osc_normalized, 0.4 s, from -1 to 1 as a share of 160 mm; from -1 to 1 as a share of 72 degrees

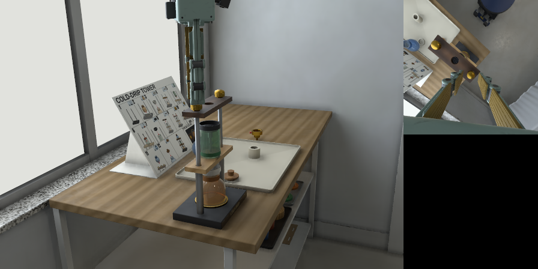R 894 305 347, 1 0 -100, -55 84 0, 50. Camera 481 1164 546, 40 -86 -31, -91 -41 -3

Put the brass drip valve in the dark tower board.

[-0.162, -0.322, 0.259, 0.000, 0.000, 0.000, 0.32]
